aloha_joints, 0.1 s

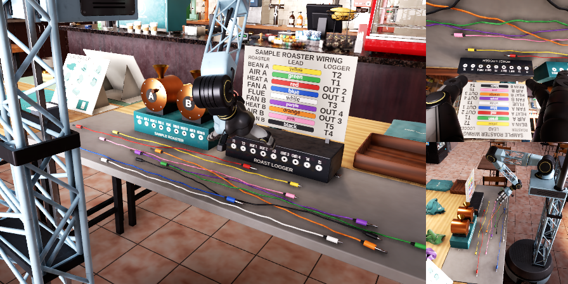R joints 10 86 -31 130 -32 -91 -77, 488 -237 181, 74 7 -67, -10 100 0, 126, tips 0 -75 176, 30 122 160, 0 74 178, -30 122 160. Torso joints 816. Base. Camera -430 -819 586, 73 58 -36, 62 -78 3
[0.166, 1.501, -0.532, 2.264, -0.561, -1.595, -1.343, 0.83, 0.000, -0.075, 0.176, 0.030, 0.122, 0.160, 0.000, 0.074, 0.178, -0.030, 0.122, 0.160, 0.816, 0.000, 0.000, 0.000]

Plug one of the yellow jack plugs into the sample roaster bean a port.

[0.092, 1.525, -0.438, 2.323, -0.436, -1.626, -1.386, 0.71, 0.000, -0.068, 0.176, 0.030, 0.125, 0.156, 0.000, 0.063, 0.178, -0.030, 0.125, 0.156, 0.826, 0.000, 0.000, 0.000]
